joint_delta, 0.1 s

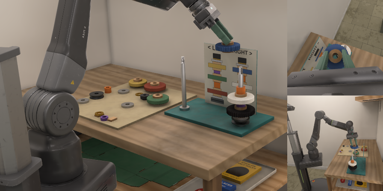R joints 20 32 78 -43 60 -95, 546 -363 287, 4 -64 -77, -100 -7 0, 36. Torso joints 471. Base. Camera -927 -705 617, 87 38 -32, 38 -92 -6

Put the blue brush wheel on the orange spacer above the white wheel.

R541498524494464492491 B500500500
